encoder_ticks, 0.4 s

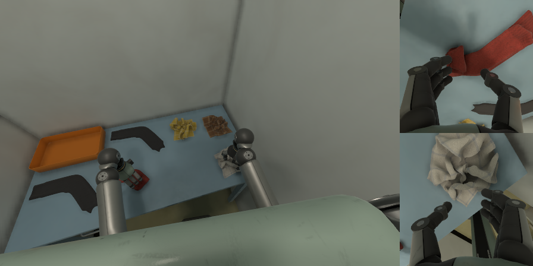R joints -6 5 -7 111 18 -105 115, 423 -235 905, 1 1 -100, -57 -82 -1, 57, tips 0 -38 145, 23 37 147, 0 37 147, -23 37 147. L joints -4 -3 15 104 -12 -100 -141, 428 302 871, -1 0 -100, 74 67 0, 56, tips 0 37 145, 23 -36 147, 0 -36 147, -23 -36 147. Torso joints 909. Base. Head -9 54. Camera 125 -11 1625, 58 -9 -81, -15 -99 0
1984,2102,1972,3312,2248,858,3356,57,0,-38,145,23,37,147,0,37,147,-23,37,147,2007,2011,2218,3231,1907,909,444,56,0,37,145,23,-36,147,0,-36,147,-23,-36,147,909,0,0,2048,1949,2666

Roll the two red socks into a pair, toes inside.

1983,2102,1972,3313,2248,858,3356,57,0,-38,145,23,37,147,0,36,147,-23,36,147,1974,2038,2166,3254,1919,937,504,49,0,33,145,23,-31,147,0,-31,147,-23,-31,147,909,0,0,2048,1949,2666
